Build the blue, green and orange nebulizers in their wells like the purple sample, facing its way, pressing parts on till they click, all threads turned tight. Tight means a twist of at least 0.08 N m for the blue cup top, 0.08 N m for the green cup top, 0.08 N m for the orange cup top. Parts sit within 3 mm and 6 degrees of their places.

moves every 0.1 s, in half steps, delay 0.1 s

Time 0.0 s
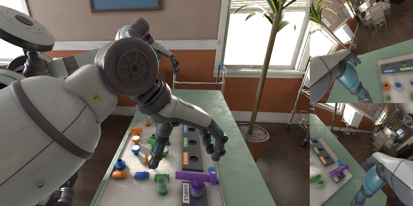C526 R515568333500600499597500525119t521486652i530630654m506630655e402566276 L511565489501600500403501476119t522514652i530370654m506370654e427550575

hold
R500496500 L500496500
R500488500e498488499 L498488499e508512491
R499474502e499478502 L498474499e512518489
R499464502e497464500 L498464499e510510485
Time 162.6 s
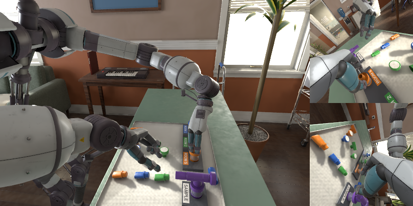C526 R499607371563577489516501599024t521527653i522589655m509554593e384523282 L539619405500600500532500595030t522467653i530417654m506417655e488545518

L500500500t500497501i500504500m500505500
Lt500497501i500504500m500505500
Lt500497500i500504500m500505500
Lt500495500i500504500m500505500
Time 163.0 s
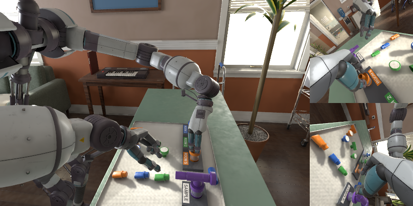C526 R499607371563577489516501599024t521527653i522589655m509554593e384523282 L539619405500600500532500595021t521464653i530422654m506423655e488545518

Lt500495500i500505500m500505500
Lt499500500i500505500m500501500
Lt500495498i500502499m500502498
Lt501484495i500507497m500505497
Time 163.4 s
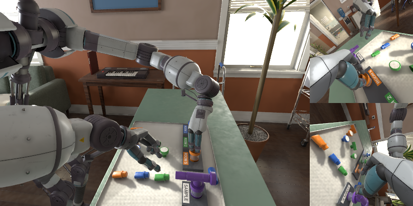C526 R499607371563577489516500599024t521527653i522589655m509554593e384523282 L539619404500600500532500595015t521462654i530427655m506426655e488545518

Lt502478493i500510496m500507497
Lt502481494
L500500500500506500500
L498502499500518500500t501483495i499511496e501498480
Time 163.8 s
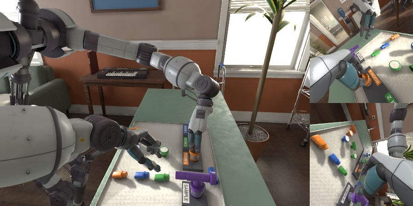C526 R499607371563577489516501599024t521527653i522589655m509554593e384523282 L539619405500600500532500595012t522459653i530427654m506427654e488545518

L498504499500532500500
L498508499500546500500
L498512499500554500500t501481494i500512496m501508497
L500514500500558500500t501479493i500513495e503498420
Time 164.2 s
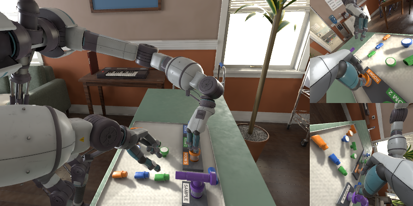C526 R499607371563577489516501599024t521527653i522589655m509554593e384523282 L539620405500600499551500586011t522459653i530427654m506427654e489546512

L502516501503558500500t500476492i500515495m501508497
L503518500503558500500t499476491i499516494
L501518498503560500500
L502516501503560500500t495478492
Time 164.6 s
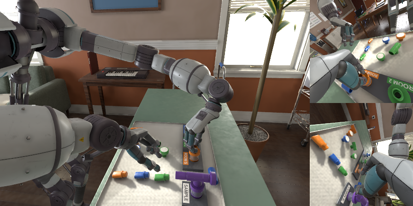C526 R499607371563577489516501599024t521527653i522589655m509554593e384523282 L539620404501600498581500558009t527457652i531427654m506429654e489545495

L502516501504548501500t497477492i499516494m500507497
L502516501504528501500
L502516501504512498500
hold
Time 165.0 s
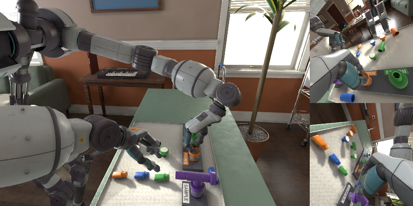C526 R499607371563577489516501599024t521527653i522589655m509554593e384523282 L539620404500600499596501529007t529456652i530426654m505430653e487543480

hold
hold
hold
R493504505 L500512503t497489496i500509497m501503499
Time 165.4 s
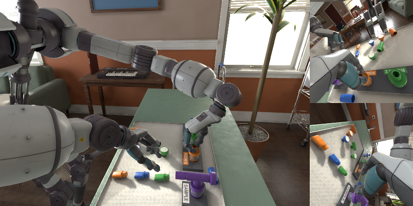C526 R499607371563577489516501599024t521527653i522589655m509554593e384523282 L539620404501600499596499528007t529456652i530426654m505430653e487543480

R482506516 L499508502500500500500t501500500i500501500m500501500
R464514532 L499506502t500501500i500499500m500499500
R446522544 L497502500e503494505
R437534552 Lt499500500i500499500m500498500
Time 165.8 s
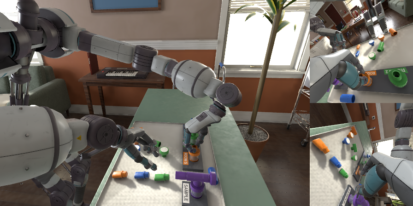C526 R495609374563577489516501599025t521527653i522589655m509554593e382525282 L539620404501600499596500528010t530458653i530425655m505430653e487543481

R437544552 L500500500t499500500i500499500m500498500
R450544542 L500494500t498505500i500495500m500494500
R467536528 L500484503t494511500i499490500m500486501
R484522513 L501468508500494500500t492512500i499490500m501485501
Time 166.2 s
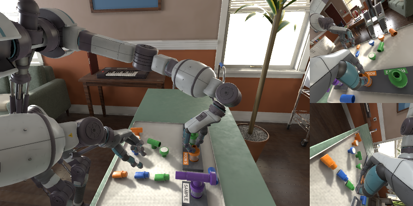C526 R483616384563577489516501599025t521527653i522589655m509554593e380533283 L539619404501600499596499528014t530459653i530423655m505427653e488542481

L499458517500486500500t494507500i500495500m501491501
L499460536500472500500t497502501m501498501
L498472553499458502500i500501500m500501500e511494620
Re503492500 L500486570499446502500t499499500e502500643
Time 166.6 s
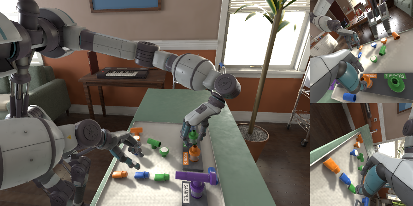C526 R481619385564576489516501599025t521527653i522589655m509554593e380535283 L539612408502600500593499537036t522470653i530414655m506414654e490539492

L499492577497440500500e492504653
L500498580497436500500e482508653
L498500578499436502500e474506646
L498500578499436502500e467502638
